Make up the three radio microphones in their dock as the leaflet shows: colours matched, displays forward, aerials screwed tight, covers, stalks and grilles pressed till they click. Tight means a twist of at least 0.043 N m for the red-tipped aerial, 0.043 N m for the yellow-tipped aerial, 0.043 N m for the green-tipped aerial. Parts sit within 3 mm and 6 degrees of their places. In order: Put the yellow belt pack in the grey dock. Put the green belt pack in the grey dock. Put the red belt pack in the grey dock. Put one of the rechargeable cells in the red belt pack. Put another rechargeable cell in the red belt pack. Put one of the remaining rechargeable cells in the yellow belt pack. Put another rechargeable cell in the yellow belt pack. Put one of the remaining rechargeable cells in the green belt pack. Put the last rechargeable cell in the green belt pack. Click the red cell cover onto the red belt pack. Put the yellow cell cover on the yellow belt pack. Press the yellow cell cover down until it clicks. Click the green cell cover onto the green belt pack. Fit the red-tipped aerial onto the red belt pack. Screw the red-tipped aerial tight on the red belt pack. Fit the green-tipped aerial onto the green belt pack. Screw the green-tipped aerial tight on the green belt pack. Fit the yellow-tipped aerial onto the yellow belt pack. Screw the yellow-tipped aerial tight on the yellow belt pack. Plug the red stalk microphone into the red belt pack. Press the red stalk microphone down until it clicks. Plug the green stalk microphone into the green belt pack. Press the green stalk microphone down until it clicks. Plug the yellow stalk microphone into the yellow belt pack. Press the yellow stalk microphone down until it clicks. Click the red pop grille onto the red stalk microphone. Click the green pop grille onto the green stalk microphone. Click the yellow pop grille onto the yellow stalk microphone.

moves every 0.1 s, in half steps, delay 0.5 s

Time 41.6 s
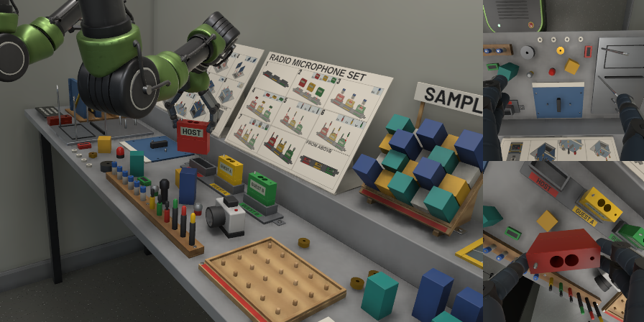C521 R474579508505600503595496469074t500455645i512546647m488546647e453537423 L397559559500600500448500585126t500575645i512426647m488426647e370541476

R514588573502540498500
R508590542
R506574517505512497500
R504546503
hold
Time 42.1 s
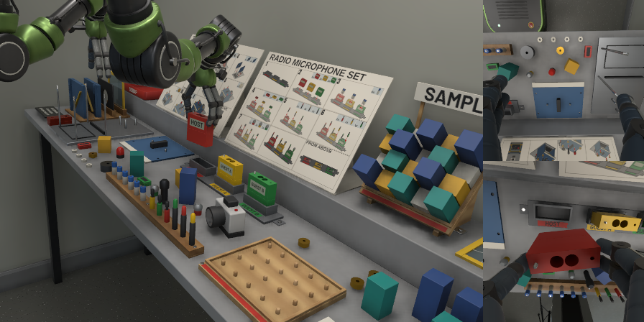C521 R477584535501600496569496428074t500455645i512546647m488546647e458528443 L397559559500600500448500585126t500575645i512426647m488426647e370541476

hold
hold
hold
hold
hold
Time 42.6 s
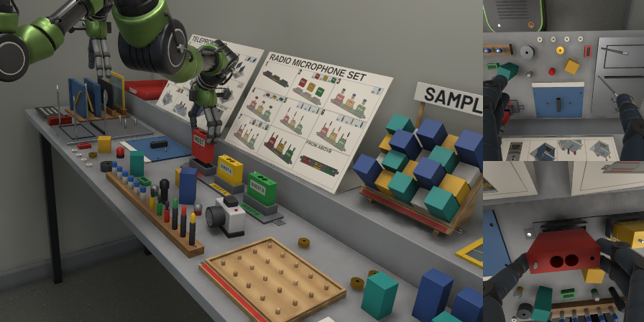C521 R478597541502600497561496421074t500455645i512546647m488546647e459525448 L397559559500600500448500585126t500575645i512426647m488426647e370541476

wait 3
R503498492
R504500488
hold
R501502492
hold
hold
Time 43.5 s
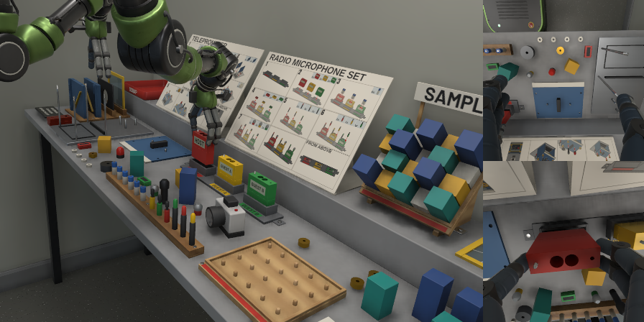C521 R478598541502600498561497421074t500455645i512546647m488546647e459526447 L397559559500600500448500585126t500575645i512426647m488426647e370541476

hold
hold
R500500498
R500502498
R500502498
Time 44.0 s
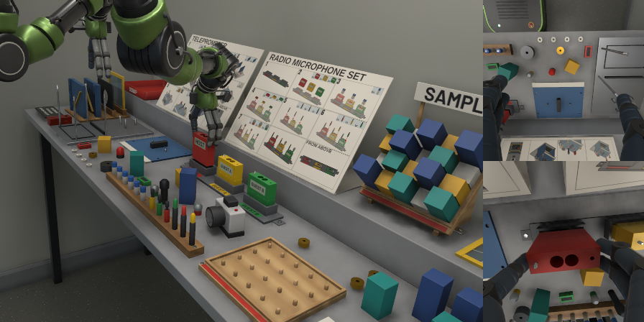C521 R478598540502600498561497421074t500455645i512546647m488546647e459526447 L397559559500600500448500585126t500575645i512426647m488426647e370541476

R500502498
R500504498
R500504498
R498504498
R498504498
R498506498
R500508498
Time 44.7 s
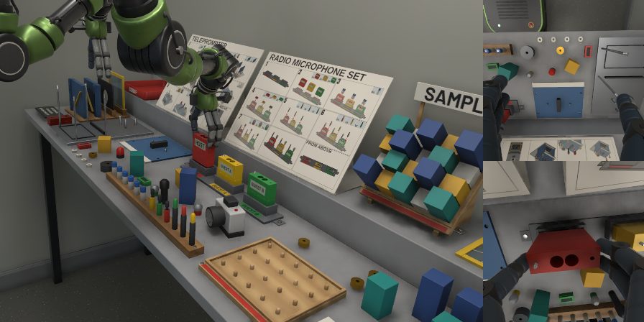C521 R478599540502600498561497421074t500455645i512546647m488546647e459526447 L397559559500600500448500585126t500575645i512426647m488426647e370541476

R500510498
R501512496
R501512496
R499512496
R498512498
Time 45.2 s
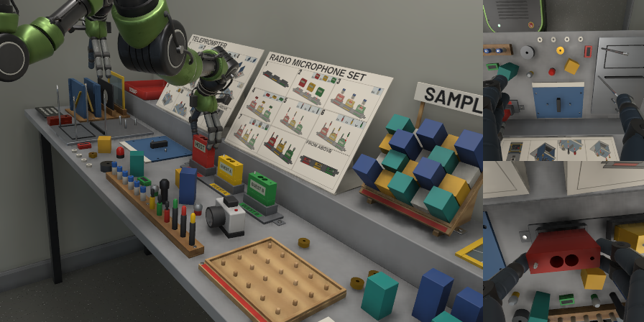C521 R478601540502600497561497421074t500455645i512546647m488546647e460525447 L397559559500600500448500585126t500575645i512426647m488426647e370541476

R499514496
R500510498
hold
hold
hold
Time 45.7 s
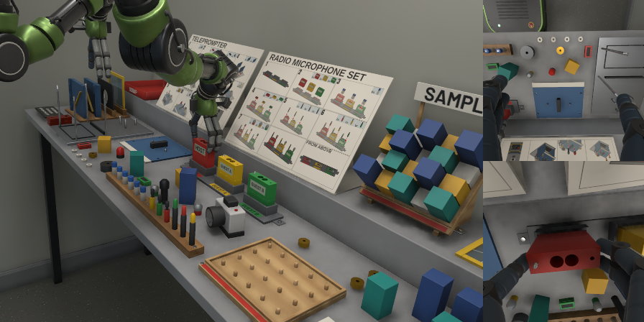C521 R479604540502600498561497421074t500455645i512546647m488546647e460525448 L397559559500600500448500585126t500575645i512426647m488426647e370541476

R499500496t500516498i500485499m500486499 L508508483500510500500t500496500i500504500m500504500
R499496496t500506500i500495500m500495500 L519522468500522500500t500488500i500512500m500512500
R499480496t500499500i500501500m500501500 L538540447498542500500t500488500i500512500m500512500
R501458494500498500500t500498500i500502500m500502500 L552556431498556498500t500489500i500511500m500511500
R505432477500486500500t500497500i500503500m500503500 L568568419498568498500t500489500i500511500m500511500
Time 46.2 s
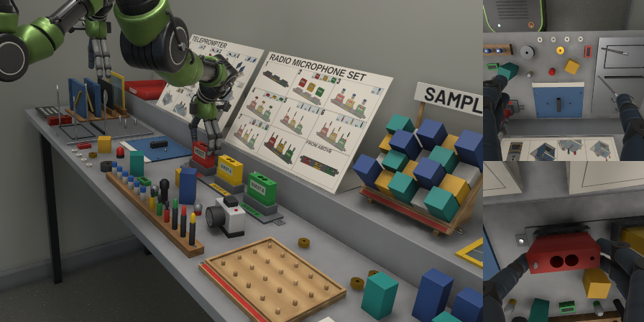C521 R479606540502600497561497421074t500455645i512546647m488546647e460524449 L397559559500600500448500585126t500575645i512426647m488426647e370541476

R513416451500470500500i500503500m500503500 L573574411498574498500t500489500i500511500m500511500
R522422416500446500500t500498500i500502500m500502500 L565574400498574498500t500489500i500511500m500511500
R530440387500428500500 L550572388498572498500t500489500i500511500m500511500
R539456370500414500500 L543572383496570497500t500489500i500511500m500511500
R545462369505410497500 L543574383496572499500t500489500i500511500m500511500
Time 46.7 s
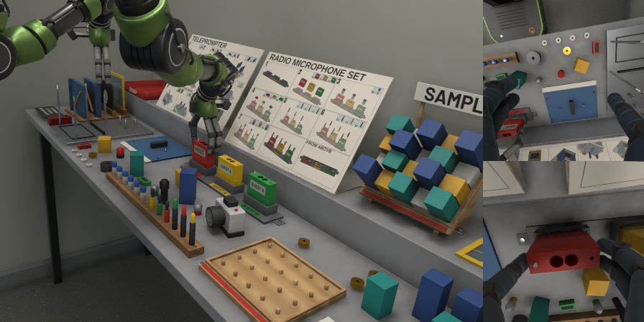C521 R479602540502600498561497421079t500452645i512548647m488548647e460526447 L403566551500600499470501595103t500561646i512441647m488441647e361539467

R562462392516412486500 L546578387496574499500t500489500i500512500m500512500
R582462421528420474500 L548582392496572499500t500488500i500512500m500512500
R598462447536426461500 L546592403496566499500t500488500i500512500m500512500
R608462463537432451500 L539598421498556500500t500487500i500513500m500513500
R608462467530434442500 L528590445498538498500t500496499i500503499m500503499
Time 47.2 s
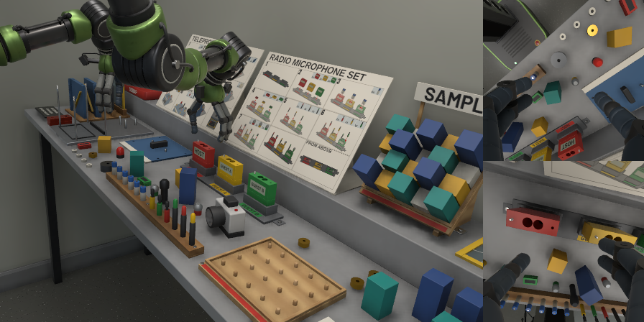C521 R484588521504600500589496454083t500450645i512550647m488550647e460533434 L416581531499600498521502598069t500543646i512458647m488458647e343533463

R602464464523436439500 L515572468498522498500t500486496i500511497m500511497
R589466458511436437500 L504544484t500497499i500503499m500503499
R577470452502440442500 L501522492t500488496i500510498m500510498
R566474451493444447500 Lt500501501i500500501m500500501
R555478451487448452500 Lt500495499i500504499m500504499
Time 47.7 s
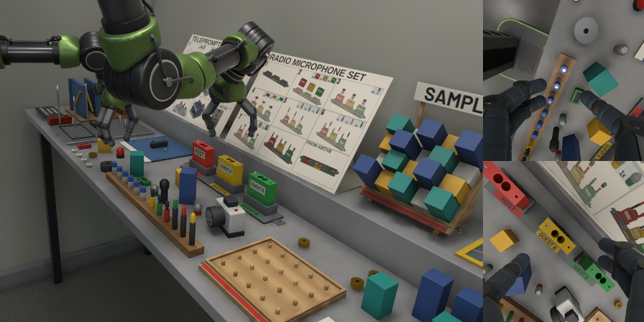C521 R503581508521594528597477504083t500450645i512550647m488550647e460537422 L425599511496600497562504578033t500526646i512475647m488475647e335531473

R547480450482452457500 Lt500487496i500510497m500510497
R540482449479456461500 Lt500500501i500501500m500501500
R536484446476458466500 Lt500508503i500496502m500496502
R532486442472460468500 Lt500511504m500493503
R529486435468458469500
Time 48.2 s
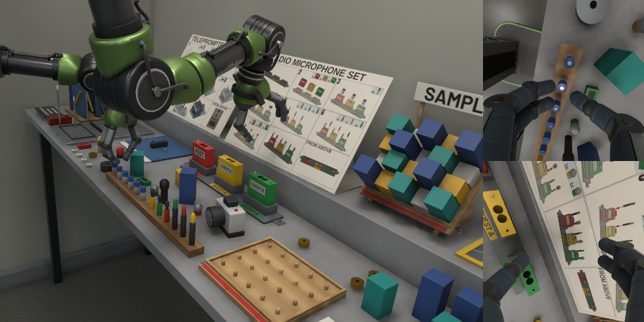C521 R521574500539579547570441540083t500450645i512550647m488550647e457538416 L426607509497600497567504574017t500517643i512482645m488482645e335532474

R526484429464456471500
R524484415457454474500
R520482400451452477500
R514482385444452482500
R508480370439452487500
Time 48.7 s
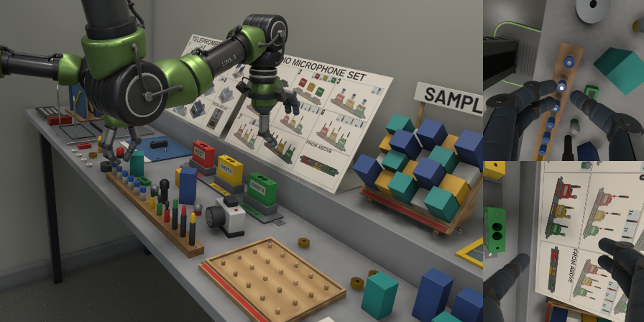C521 R530571489544575549536435567083t500450645i512550647m488550647e455539412 L426607509497600497567504574020t500519645i512482646m488482646e335532474

R497478362438454495500
R488478359439458502500
R475478359444464508500
R467480360449468515500
R457480363458470522500
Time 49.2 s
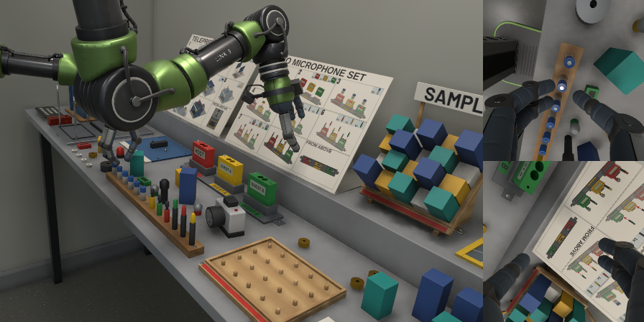C521 R535568470542582538499458591083t500450645i512550647m488550647e451541407 L426607509497600497567504574021t500520646i512482646m488481647e335532474

R448482365464472527500
R440484368471470532500
R438486370477468535500
R443484371483460534500
R455482376490454531500
